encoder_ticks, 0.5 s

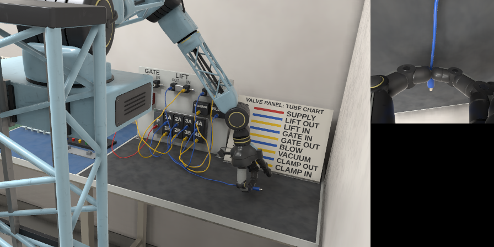R joints -11 81 -38 97 -94 -22 110, 661 -286 883, 5 -27 -96, 98 -17 10, 0, tips 0 -13 157, 30 110 169, 0 7 160, -30 110 169. Torso joints 828. Camera -487 -442 1528, 88 33 -34, 37 -93 6
1928,2973,1612,3154,976,1800,3298,0,0,-13,157,30,110,169,0,7,160,-30,110,169,828

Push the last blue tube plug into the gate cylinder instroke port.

1919,2956,1599,3170,961,1790,3307,0,0,-7,153,30,99,175,0,-5,153,-30,107,170,828
